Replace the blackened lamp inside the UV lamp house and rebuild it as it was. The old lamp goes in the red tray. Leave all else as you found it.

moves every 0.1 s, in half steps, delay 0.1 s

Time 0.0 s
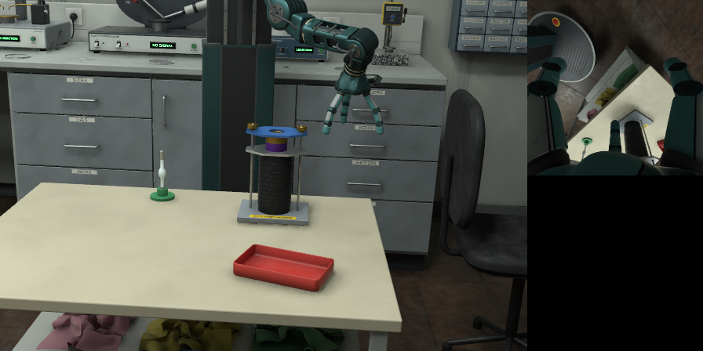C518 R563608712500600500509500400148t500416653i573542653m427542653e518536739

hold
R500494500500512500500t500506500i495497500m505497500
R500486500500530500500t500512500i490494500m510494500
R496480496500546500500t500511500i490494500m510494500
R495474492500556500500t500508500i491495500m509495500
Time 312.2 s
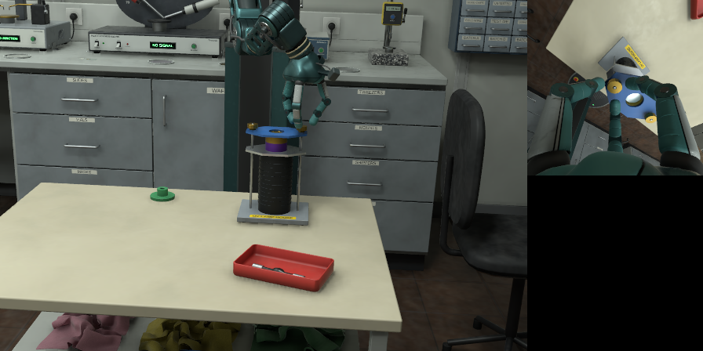C518 R526591648499600500404499472037t500473652i523513652m477513652e495549706

R500514500
R500512500
hold
hold
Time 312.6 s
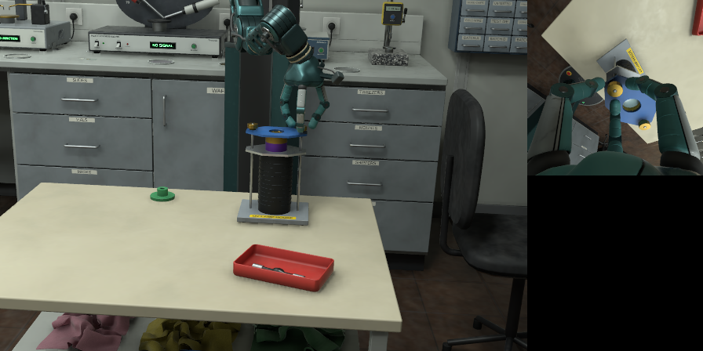C518 R526593648500600500407499463037t500473652i523513652m477513652e495548705

hold
hold
R498502501t500505500i496498500m504498500
R498504501
Rt500505500i496498500m504498500
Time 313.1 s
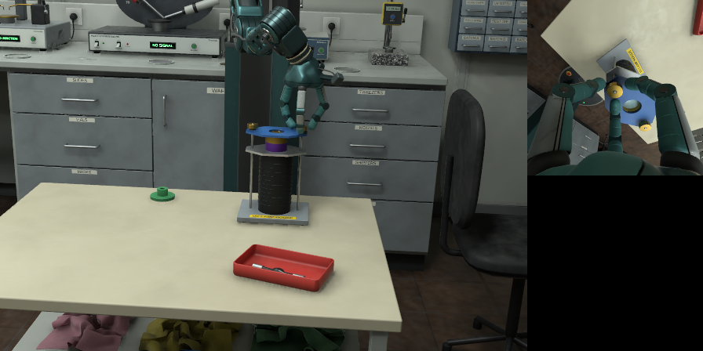C518 R526594648499600500407499463032t500476652i521512652m478513652e495548705

Rt500505500i496498500m504498500
Rt500505500i496498500m504498500
R500500500t500502500i496498500m504498500
Rt500499500i496498500m504498500
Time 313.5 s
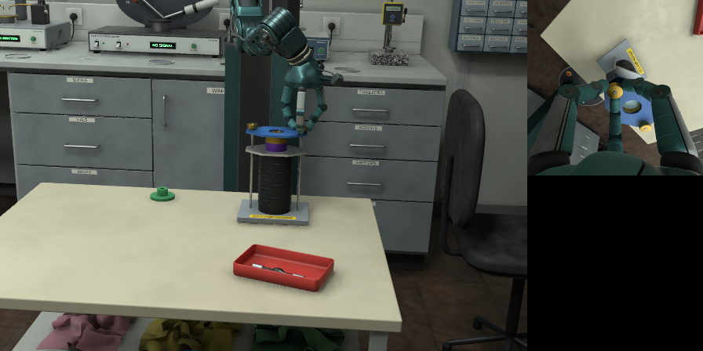C518 R526594649499600500407499463023t500481653i517510652m483510652e495548705

Rt500505498i495497498m505497498
Rt500516493i484491491m516491491
Rt500524487i474485481m526485482
R500500500502504499500t500526485i471483478m529483479
R500500500501528497500m528484479
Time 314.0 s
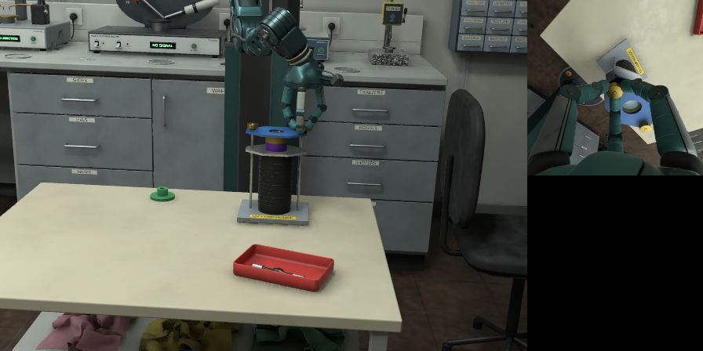C518 R526594648499600500407499464018t500482652i515509651m485508652e495548705

R500498500499556498500i472484480
R500498500498572501500i473484480
R500498500500576500500i473484480m527484480
R499498498500576500500
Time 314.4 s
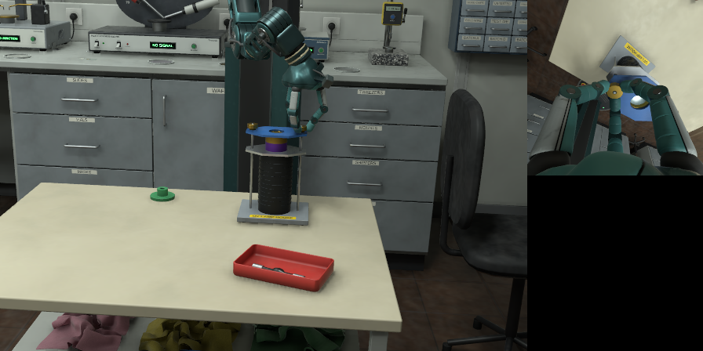C518 R526594649500600500400500502018t500482652i515509651m486508651e494553710

R499500498498574501500
R496500497498574501500i471482479
R495498498500576500500
R494500501500576500500t500522487i470482478
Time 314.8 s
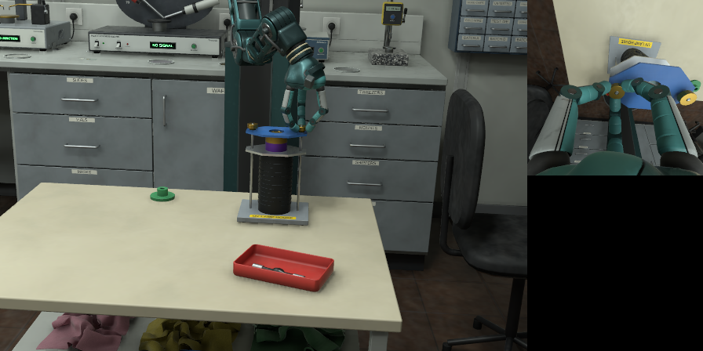C518 R526594648500600500415500552017t500484651i515509651m485509651e494558717

R497500504500570500500i472483479m529483479
R500500504501546502500i474484480
Rt500525486i475485482m530483479
R501500497500506500500
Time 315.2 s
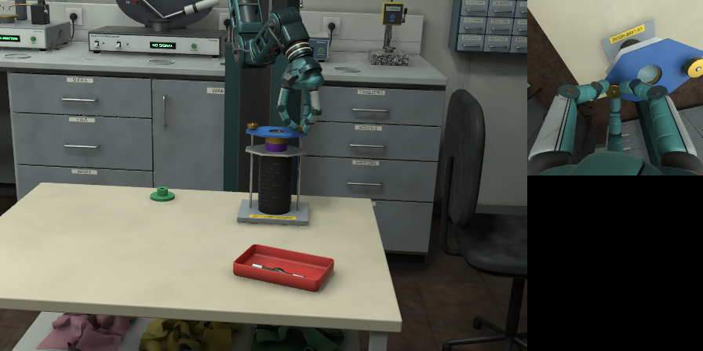C518 R525594649500600500441500581017t500481652i513508651m485509651e496561721

R501500497
Ri475485482m528483480
Rt500520490i480488488m522486486
R501500497501502502500t500507497i493496496m508495496
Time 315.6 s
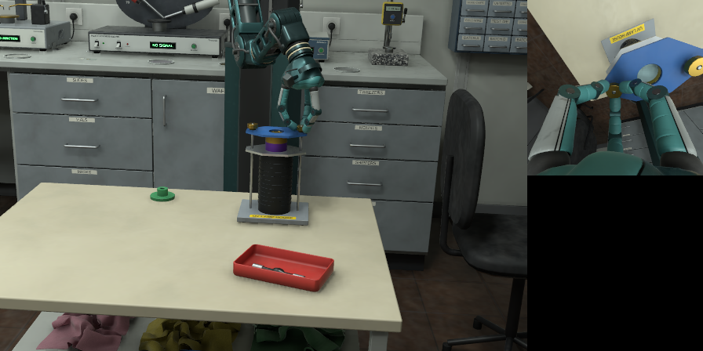C518 R525594649501600500442501581018t500481652i513508651m485509651e496561721

R501498497t500499500i501500500m499500500
Rt500499500
Rt500498500i501500500m499500500
Rt500498500i501501499m499500499
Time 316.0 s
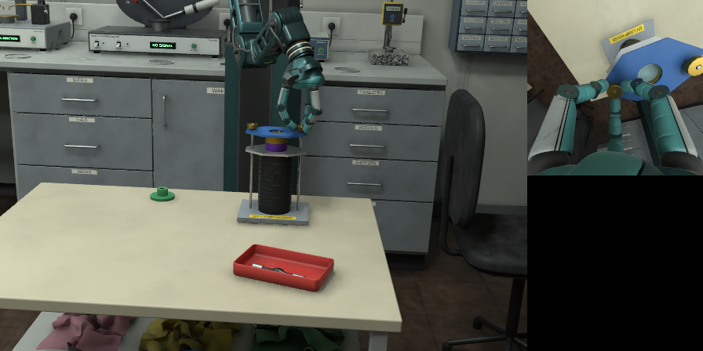C518 R526594648500600500442500582022t500480652i516509652m482510652e496561721

Rt500495500i505503500m496502499
Ri506503501m495503500
R500496500i504502501m497502500
R500476500t500494500i507504501m494503501
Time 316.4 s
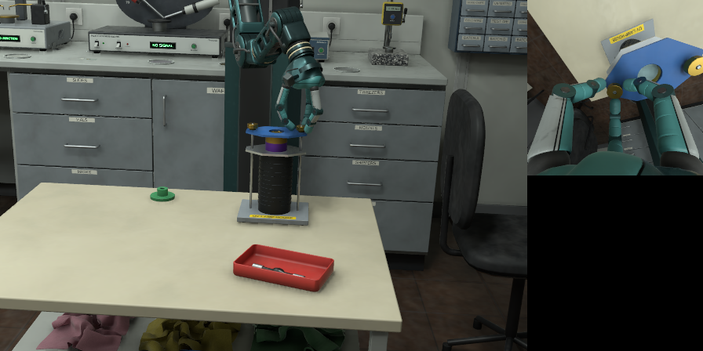C518 R526594648500600500443500582032t500475652i520512652m478512652e496560721

R499456503t500489500i511506500m490506500
R498454508t500488500i511506500m490506500
R493466520m493504500
R484472541t500497500
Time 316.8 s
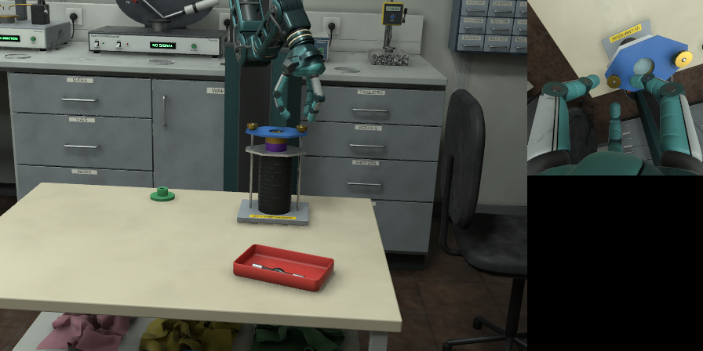C518 R525586649500600500443500582055t500463653i531518652m469518652e496559719

R475472562
R469470576
R470470578
R473474570
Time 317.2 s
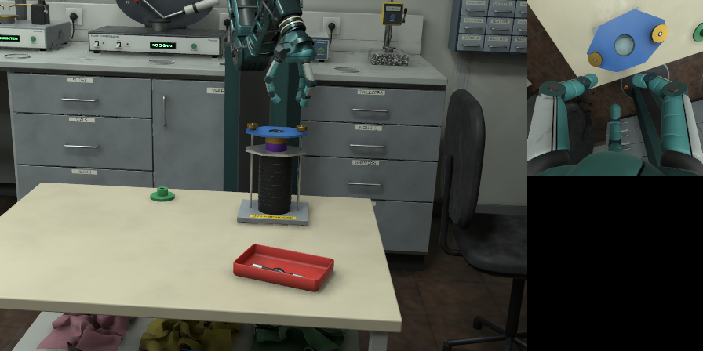C518 R520580662501600499443501582059t500462653i533519652m467519652e494563725

R480480555
R489490529
R496498509
hold
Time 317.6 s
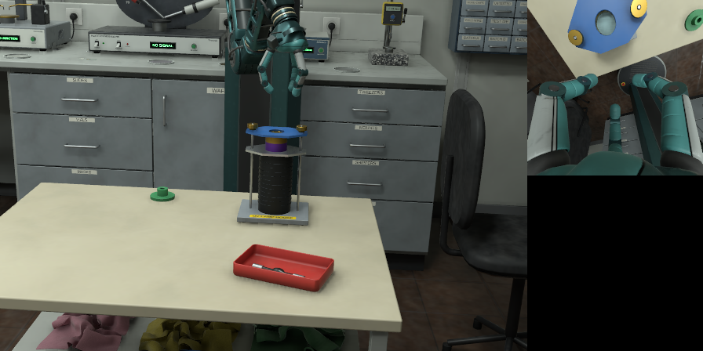C518 R517576672500600500443501582059t500462653i533519652m467519652e492566730

hold
hold
hold
hold
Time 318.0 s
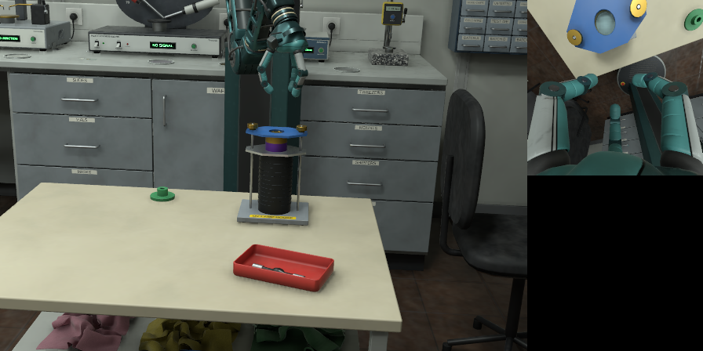C518 R517576672500600500443500582059t500462653i533519652m467519652e492566730

hold
hold
hold
hold
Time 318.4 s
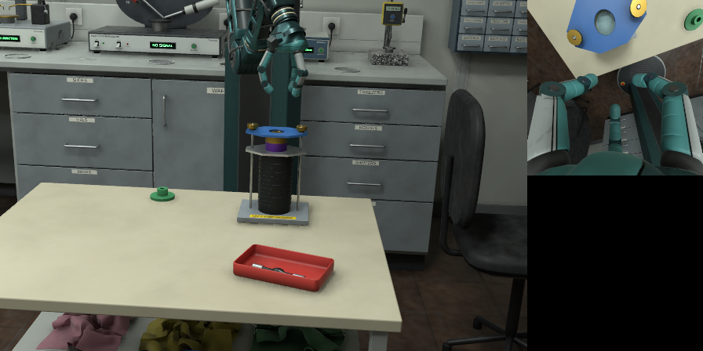C518 R517576672500600500443500582059t500462653i533519652m467519652e492566730

hold
hold
hold
hold
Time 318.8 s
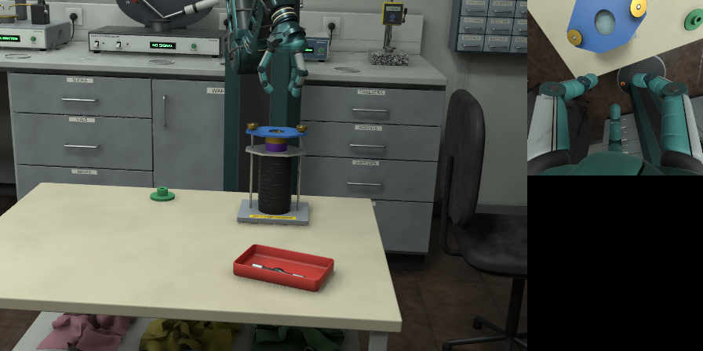C518 R517576672500600500443500582059t500462653i533519652m467519652e492566730

done
